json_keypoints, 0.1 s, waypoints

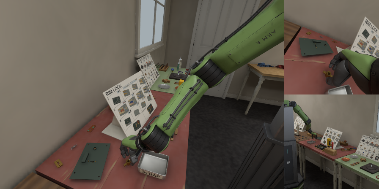R 212 -568 53, 3 -5 -100, -28 -96 4, 32, tips 15 23 124, 24 70 125, 6 70 125, -10 40 66. Base. Camera 507 -328 550, -75 -48 -45, -55 83 3
{"arm": {"points": [209.0, -561.8, 172.8, 219.6, -542.8, 52.0, 205.1, -592.3, 54.0], "thumb": [15.2, 23.4, 124.3], "index": [23.5, 70.0, 125.3], "middle": [5.9, 70.2, 125.2], "ring": [-9.9, 40.2, 65.7]}, "base": [0.0, 0.0, 0.000]}

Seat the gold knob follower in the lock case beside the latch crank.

{"arm": {"points": [199.4, -574.0, 151.7, 209.3, -552.3, 31.3, 196.5, -602.2, 32.2], "thumb": [15.0, 23.1, 124.4], "index": [23.5, 69.9, 125.3], "middle": [5.8, 69.7, 125.3]}, "base": [-0.2, 0.0, 0.001]}
